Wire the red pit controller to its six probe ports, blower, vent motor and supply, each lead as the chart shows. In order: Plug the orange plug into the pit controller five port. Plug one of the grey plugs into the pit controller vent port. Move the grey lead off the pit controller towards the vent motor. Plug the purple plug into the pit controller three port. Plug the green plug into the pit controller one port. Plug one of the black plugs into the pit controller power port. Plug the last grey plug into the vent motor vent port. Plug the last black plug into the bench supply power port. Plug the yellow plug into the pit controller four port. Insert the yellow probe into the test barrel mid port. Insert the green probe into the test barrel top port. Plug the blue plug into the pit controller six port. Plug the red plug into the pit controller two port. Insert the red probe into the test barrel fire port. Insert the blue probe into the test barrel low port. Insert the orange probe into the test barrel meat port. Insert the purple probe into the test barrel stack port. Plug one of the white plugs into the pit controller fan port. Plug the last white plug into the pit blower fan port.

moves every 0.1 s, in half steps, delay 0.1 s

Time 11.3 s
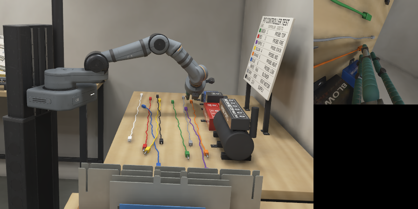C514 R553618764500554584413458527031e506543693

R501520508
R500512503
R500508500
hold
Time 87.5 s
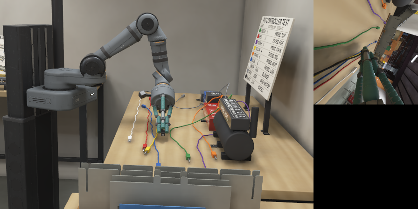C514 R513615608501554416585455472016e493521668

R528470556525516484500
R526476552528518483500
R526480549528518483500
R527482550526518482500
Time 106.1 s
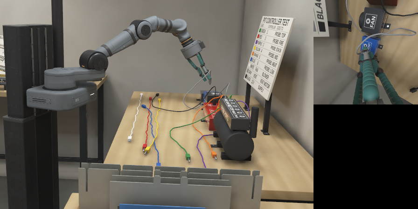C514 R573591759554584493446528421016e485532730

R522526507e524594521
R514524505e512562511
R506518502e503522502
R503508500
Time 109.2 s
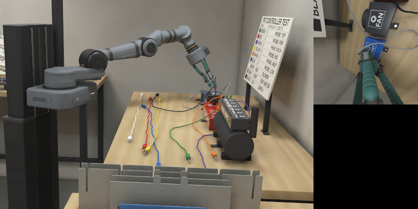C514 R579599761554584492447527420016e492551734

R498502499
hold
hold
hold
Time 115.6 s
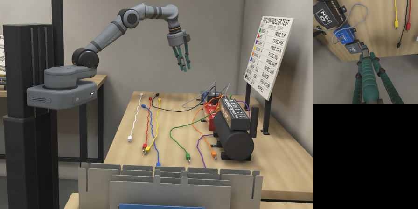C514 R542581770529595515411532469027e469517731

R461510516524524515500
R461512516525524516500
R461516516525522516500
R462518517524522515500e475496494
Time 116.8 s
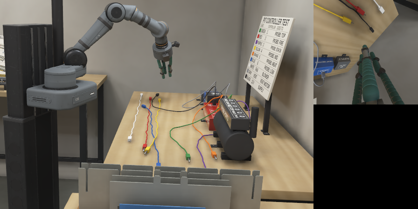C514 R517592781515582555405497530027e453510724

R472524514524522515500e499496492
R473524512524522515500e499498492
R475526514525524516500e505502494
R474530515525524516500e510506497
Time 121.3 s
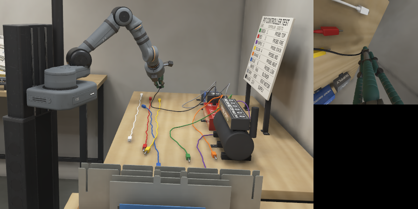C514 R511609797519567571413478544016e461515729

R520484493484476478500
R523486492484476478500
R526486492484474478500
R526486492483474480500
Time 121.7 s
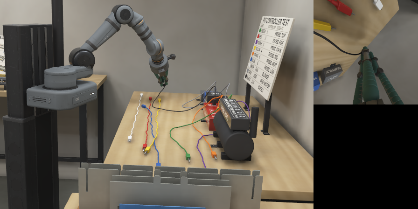C514 R516606795518573566404499527016e462513728

R526486492483476480500
R526488492484476478500
R527488490482474477500
R529490492482474477500
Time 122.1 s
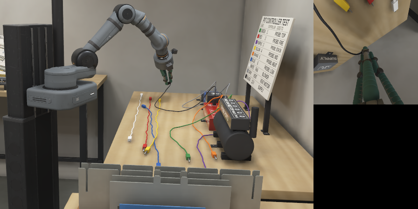C514 R522603794518578560402517507016e464512728

R530490493484476478500
R530490490484476478500
R530490490484474478500
R532490491484474478500
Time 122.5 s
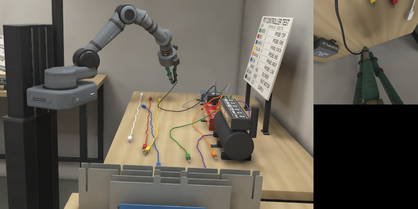C514 R528600792521582553407534484016e466513728

R533490492484476478500
R532490491484476478500
R532490491482476477500
R533490492482474477500
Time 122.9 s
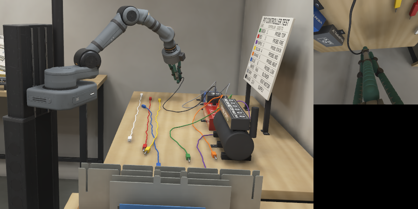C514 R536598790525585547419545462016e469514728

R534492491484474478500
R534492491484476478500
R534492491484476478500
R533490492484476478500
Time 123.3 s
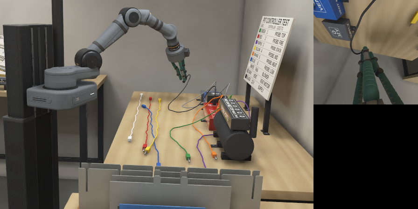C514 R543596788531585542438551441016e471516729

R533490492482474477500
R533492492482474477500
R535492494484476478500
R535492494484476478500
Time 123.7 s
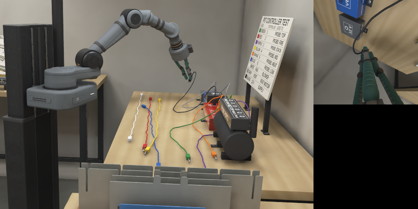C514 R551595786538585537460551424016e473518729

R533494492484474478500
R536494492484474478500
R538492493484476478500
R542492494482476477500
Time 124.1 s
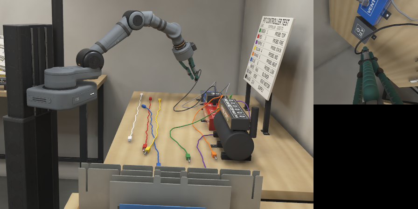C514 R558593785545582535485546413016e476519729

R552496494482476477500
R564502495486476479500
R570516497492486487500
R565530504498494496500
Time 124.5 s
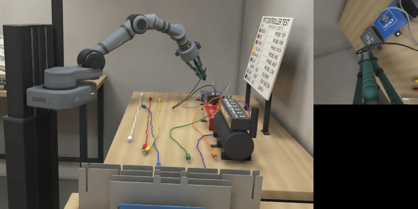C514 R570592784552578534509535407016e482525728

R545538506
R525536506501500498500
R511526506
R505518504
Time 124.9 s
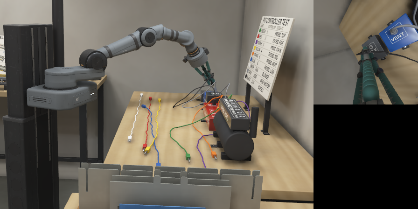C514 R580600785552578535512533407016e490539729

hold
hold
hold
hold
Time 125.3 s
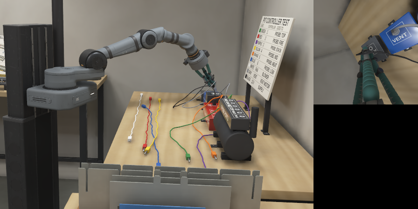C514 R581602785553578535512534407016e491541729

hold
R501502498
R501504496
R501508496
R500510497
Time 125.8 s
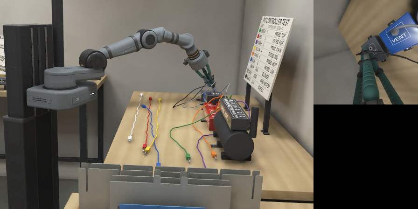C514 R581603785553578535512534407016e491541729

R500510500
R499510502
R499510502
R500510500
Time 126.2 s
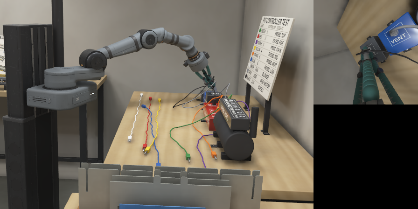C514 R581605784553578535512534407016e491541729

R500510500
R500512500
R500512500
R498516499
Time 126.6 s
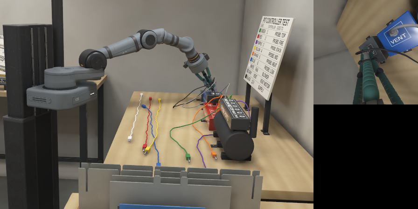C514 R581607784553577535512534407016e491541729

R498520499
R498522499
R498526499
R498530499
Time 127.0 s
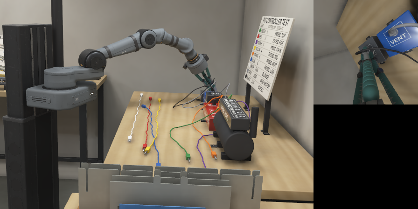C514 R581607784554576535513534407016e491541729

R498532499
R498536499
R497540498
R496544499
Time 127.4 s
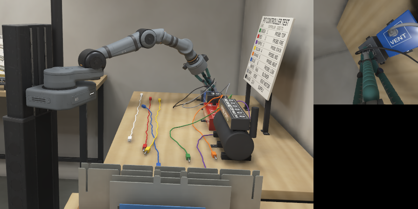C514 R581608784555576536513535407016e491540729

R496544499
R504504501499500502500
hold
hold
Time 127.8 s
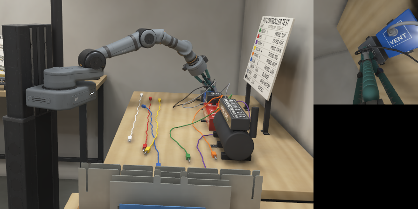C514 R581609784555575536513535407016e491540729

hold
hold
hold
R502502501
hold
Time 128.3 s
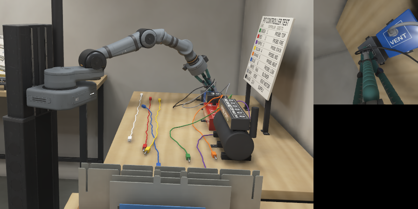C514 R581609784555576536513534407016e491540729

hold
hold
R500500500
hold
hold
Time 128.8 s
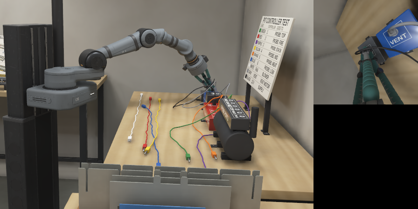C514 R581609784555576536513534407016e490540729

hold
R500500500500500500511
hold
hold
R500502500
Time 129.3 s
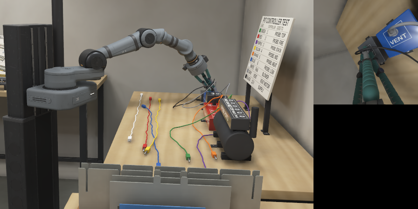C514 R581609784555576536513534407026e490539729

R500502500
R491492496
R480478490
R466456485
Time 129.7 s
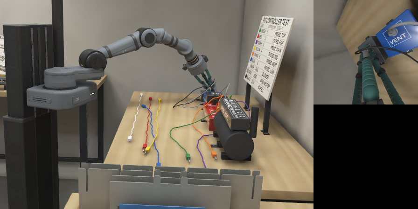C514 R580608784555576536513535407027e489535728

R452442481
R437436480504504505500
R429434482506508512500
R433442482508514519500
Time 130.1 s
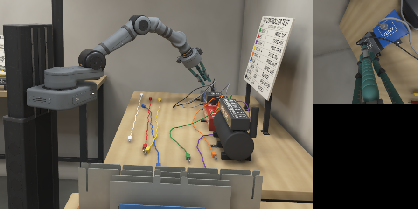C514 R570597780555576536512536407027e481522725

R442456484512520524500
R451470488514522528500
R460478490516522529500
R464482491516520529500
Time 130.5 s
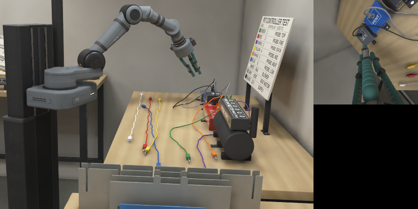C514 R557586777547581536493544411027e472512722

R467484490514520528500
R466486492514522528500
R466490492515522526500
R467490490515520526500
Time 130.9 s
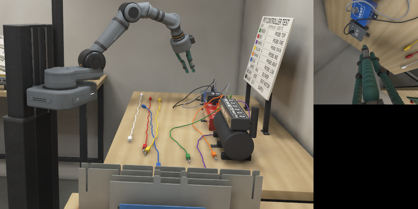C514 R549582774535585539469550419027e471510719

R468492489515520526500
R468496489515520526500
R468498489514520528500
R471500488514520528500
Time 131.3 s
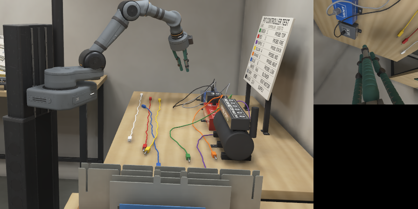C514 R542581772525586544447550432027e471508715

R471502488514520525500
R471504488514522525500
R471504488515522526500
R472508487515520526500
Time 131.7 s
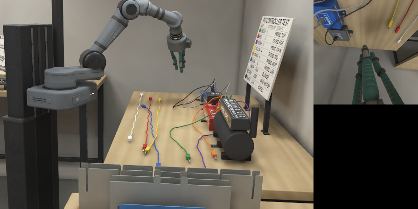C514 R535581770515585550427544447027e470507711

R474510488515520526500
R476510489514520525500
R475512486514520525500
R475514486515520526500
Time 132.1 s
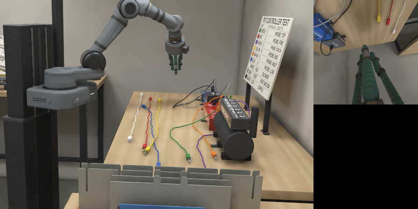C514 R530583767507582557412532465027e470506707

R478514486515522526500
R478516486514522525500
R477516488514522525500
R478518489515520526500
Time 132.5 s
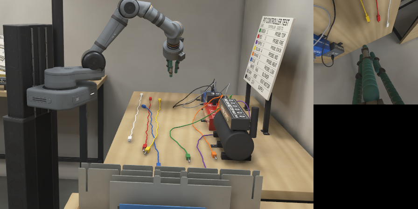C514 R525586763502576565403517484027e471505703

R482520487515520526500
R482520487514520525500
R482520487514520525500
R481520488515522526500
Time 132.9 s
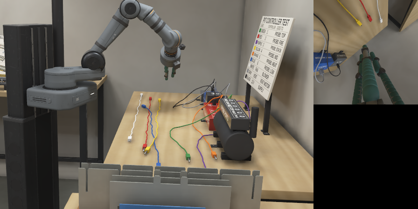C514 R520590761499568573400498501027e473506700

R484522488515522526500
R484524488514520525500
R482526487514520525500
R481534486514522525500
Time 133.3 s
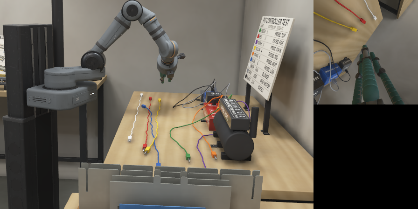C514 R517595758499559581404477516027e476508696

R479542484515520524500
R478552486511514518500
R478562489506508512500
R482560494
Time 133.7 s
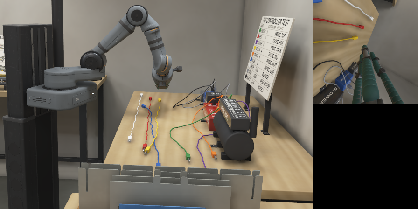C514 R512604755502550586413459526027e483514691

R491548498
R496534502
R499522502
R500512500
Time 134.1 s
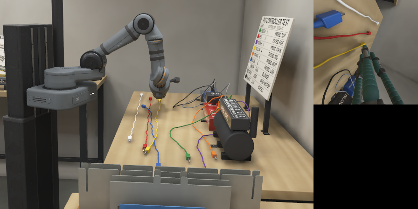C514 R510615754502549587414456527027e490522690

hold
hold
R502500511
R502500524
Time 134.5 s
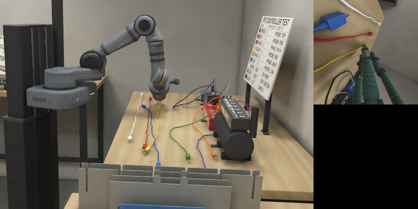C514 R510616754502550587414457527027e491523691

R502502537500498500500
R502504544500496500500
R503512542500496500500
R502520537
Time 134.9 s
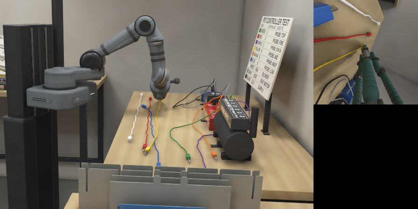C514 R510617761500550587414456525027e491524696

R501522526
R502520511498500499500
R500512503
R500508500500500500500
